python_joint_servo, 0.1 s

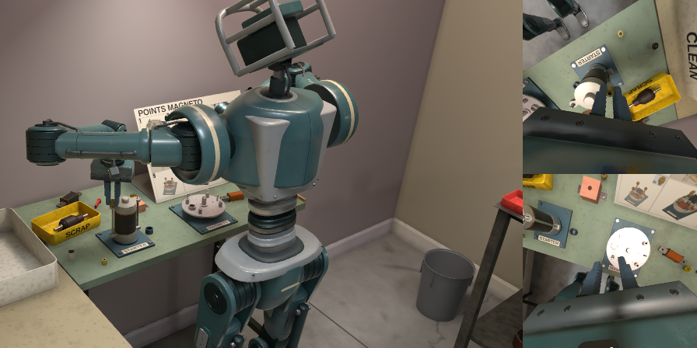R joints 89 30 -105 127 -117 72 71, 358 -46 1008, 25 15 -96, 51 -86 0, 30. L joints 86 58 -105 117 -101 75 -157, 388 238 972, 0 0 -100, 62 78 0, 12. Torso joints 508. Base. Camera -1000 974 1891, 65 -61 -46, -64 -76 11
right.servo_j([1.553, 0.530, -1.837, 2.221, -2.043, 1.259, 1.247])
right.gripper.move(0.030)
left.servo_j([1.494, 1.004, -1.832, 2.038, -1.759, 1.302, -2.748])
left.gripper.move(0.012)
torso.move(0.508)
base.move(0.000, 0.000, 0.000)

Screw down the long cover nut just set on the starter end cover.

left.servo_j([1.498, 1.001, -1.832, 2.035, -1.755, 1.304, -2.823])
left.gripper.move(0.000)
